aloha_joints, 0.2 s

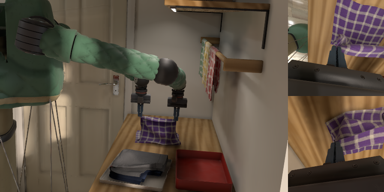R joints 78 6 -101 73 81 -75 -5, 809 181 947, 0 0 -100, -96 27 0, 2. L joints 66 56 -91 121 66 -79 -38, 606 236 958, 0 0 -100, 96 -27 0, 2. Torso joints 873. Base. Camera 250 -1641 1529, 19 95 -23, 98 -18 5
[1.144, 0.971, -1.590, 2.104, 1.160, -1.381, -0.666, 0.02, 1.355, 0.101, -1.763, 1.279, 1.416, -1.304, -0.079, 0.02, 0.873, 0.000, 0.000, 0.000]

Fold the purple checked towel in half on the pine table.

[1.124, 0.991, -1.596, 2.076, 1.146, -1.350, -0.705, 0.00, 1.332, 0.057, -1.764, 1.212, 1.406, -1.293, -0.096, 0.00, 0.873, 0.000, 0.000, 0.000]
